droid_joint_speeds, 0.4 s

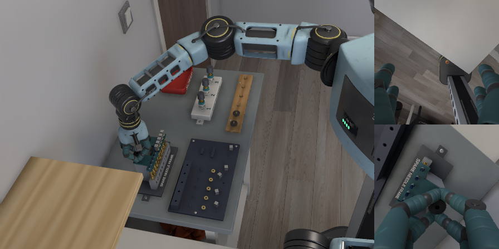R joints 92 45 -107 60 -82 74 -164, 594 -365 120, 5 -1 -100, 100 -2 5, 0, tips 19 0 128, 19 8 133, -19 2 129, -19 -6 131. L joints 151 46 -147 109 -56 75 -52, 443 261 285, 0 0 -100, 0 -100 0, 112, tips 19 66 131, 19 -66 131, -19 -66 131, -19 66 131. Torso joints 779. Base. Camera 628 460 1072, -16 -66 -73, -93 35 -11

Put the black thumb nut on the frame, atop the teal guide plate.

[-0.02, 0.01, -0.05, 0.04, -0.02, -0.11, 0.04, 1.00, 0.000, 0.000, 0.000, 0.000, 0.000, 0.000, 0.000, 0.000, 0.000, 0.000, 0.000, 0.000, -0.01, 0.00, 0.00, -0.01, 0.00, 0.00, -0.01, 0.00, 0.000, 0.000, 0.000, 0.000, 0.000, 0.000, 0.000, 0.000, 0.000, 0.000, 0.000, 0.000, 0.001, 0.000, 0.000, 0.000]
